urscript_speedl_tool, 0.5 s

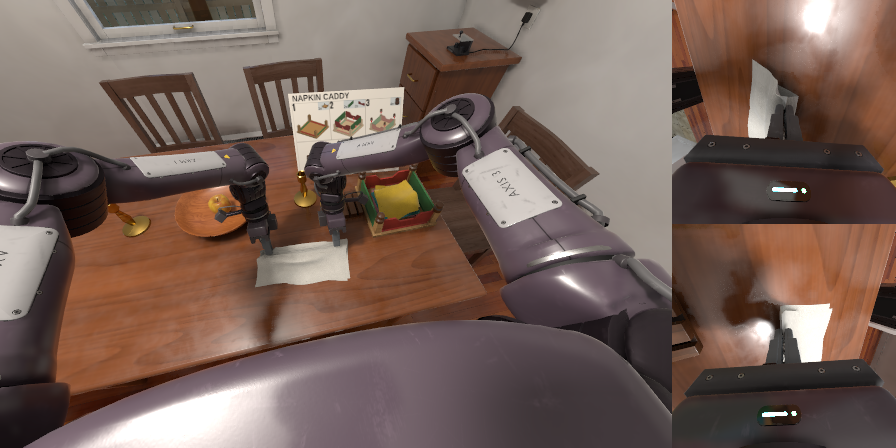R 1 621 349, 7 93 -35, 19 -36 -92, 2. L -203 606 313, 7 94 -34, -19 35 92, 2. Base. Head -12 56. Camera 665, 0 83 56, 100 0 0

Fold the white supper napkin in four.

speedl(in_tool([-0.001, -0.060, 0.013, -0.09, 0.00, 0.00]), a=5) # right
rq_move(255) # right
speedl(in_tool([0.000, 0.062, 0.014, 0.09, 0.01, 0.00]), a=5) # left
rq_move(247) # left
set_base([0.000, 0.000, 0.000])
set_head([0.00, 0.00])
